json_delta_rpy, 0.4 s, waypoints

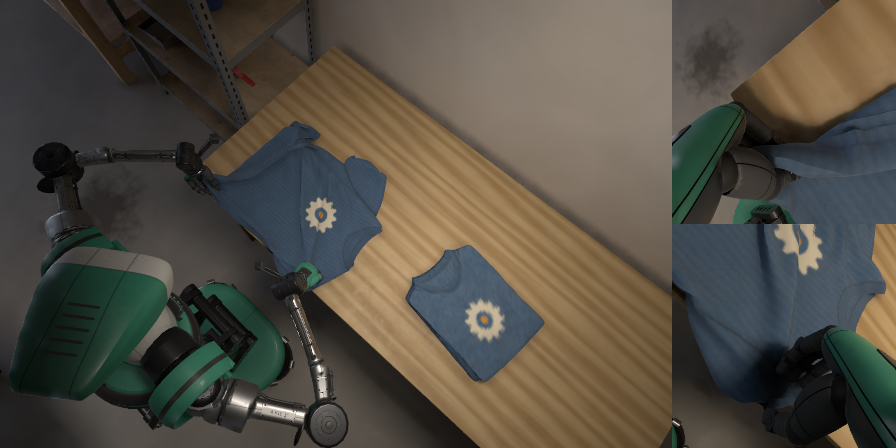R 409 -167 841, -27 -6 -96, 95 18 -27, 38, tips 15 20 124, 21 73 125, 4 73 125, -12 72 121, -28 74 109. L 445 274 833, 1 -53 -85, 1 -85 53, 0, tips 17 -41 124, 22 -53 127, 4 -47 125, -12 -47 122, -28 -49 109. Base. Camera 329 -389 2077, 23 21 -95, 68 -73 0

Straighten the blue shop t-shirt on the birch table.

{"right": {"position": {"x": 1.7, "y": -0.8, "z": 15.8}, "rotation": {"roll": 0.4, "pitch": -1.5, "yaw": -1.4}, "grip": 0.38, "thumb": {"thumb_x": -0.1, "thumb_y": 0.3, "thumb_z": 0.1}, "index": {"index_x": -0.1, "index_y": -0.3, "index_z": 0.0}, "middle": {"middle_x": 0.0, "middle_y": 0.3, "middle_z": 0.0}, "ring": {"ring_x": 0.0, "ring_y": 0.7, "ring_z": 0.0}, "little": {"little_x": 0.0, "little_y": 0.7, "little_z": -0.2}}, "left": {"thumb": {"thumb_x": 4.8, "thumb_y": -44.8, "thumb_z": -28.7}, "index": {"index_x": -4.5, "index_y": 30.2, "index_z": -15.7}, "middle": {"middle_x": 1.1, "middle_y": 11.2, "middle_z": -6.6}}}
